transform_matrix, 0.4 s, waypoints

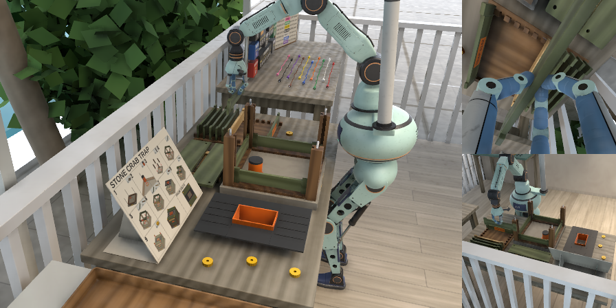R 552 66 262, -2 -1 -100, 100 -1 -2, 5, tips 0 -15 147, 8 6 144, -3 6 145. Base. Camera 74 1900 951, 23 -85 -47, -96 -27 3
matrix: 0.005 1.000 -0.019 0.552 1.000 -0.005 -0.009 0.066 -0.009 -0.019 -1.000 0.262; gripper: 0.005; thumb: 0.000 -0.015 0.147; index: 0.008 0.006 0.144; middle: -0.003 0.006 0.145
base: 0.000 0.000 0.000

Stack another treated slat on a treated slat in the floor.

matrix: 0.011 0.999 -0.042 0.525 1.000 -0.012 -0.011 0.198 -0.011 -0.042 -0.999 0.326; gripper: 0.000; thumb: 0.000 0.002 0.138; index: -0.005 -0.003 0.135; middle: 0.009 -0.009 0.134
